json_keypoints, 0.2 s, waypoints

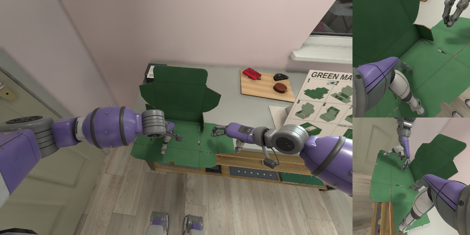R 371 -177 862, 8 11 -99, 56 82 14, 96, tips 15 -12 123, 24 104 125, 6 106 125, -10 40 66. L 362 68 832, -27 5 -96, -94 18 27, 96, tips 15 13 123, 24 -106 124, 7 -122 120, -10 -40 66. Base. Head 5 55. Camera 116 6 1383, 57 5 -82, 9 -100 0
{"right": {"points": [361.7, -190.4, 980.9, 339.2, -224.2, 853.9, 403.7, -129.1, 870.2], "thumb": [14.9, -11.9, 123.1], "index": [23.8, 104.3, 124.8], "middle": [6.4, 106.2, 125.2], "ring": [-9.9, 40.0, 66.4]}, "left": {"points": [394.5, 62.3, 947.6, 307.5, 79.1, 848.1, 417.0, 57.7, 816.3], "thumb": [15.4, 12.8, 122.9], "index": [23.6, -105.6, 124.3], "middle": [7.1, -121.7, 120.0], "ring": [-9.8, -40.2, 66.3]}, "base": [0.0, 0.0, 0.000], "head": [0.094, 0.966]}

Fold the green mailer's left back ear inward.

{"right": {"points": [362.0, -189.7, 980.2, 339.6, -223.3, 853.3, 403.7, -128.7, 869.4], "thumb": [14.8, -12.0, 123.4], "index": [24.0, 106.2, 124.8], "middle": [6.4, 106.0, 125.2]}, "left": {"points": [393.6, 64.8, 932.4, 299.3, 82.6, 839.9, 406.2, 61.9, 799.8], "thumb": [15.5, 12.8, 123.1], "index": [23.7, -106.3, 124.1], "middle": [6.0, -91.0, 127.7]}, "base": [-0.1, 0.0, 0.000], "head": [0.091, 0.965]}
